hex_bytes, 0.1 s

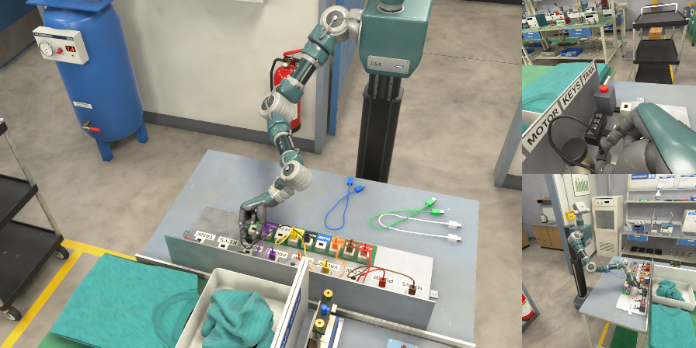R -94 1102 926, -22 74 -64, -94 1 33, 5, tips 15 31 124, 17 59 126, 6 45 63, -10 43 56, -22 42 51. Base. Camera 2003, -4 68 73, 100 5 0

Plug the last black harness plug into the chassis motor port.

7D1811836800800800FFF7FF80C7F38077F47F3800800800800800800800800800800800800
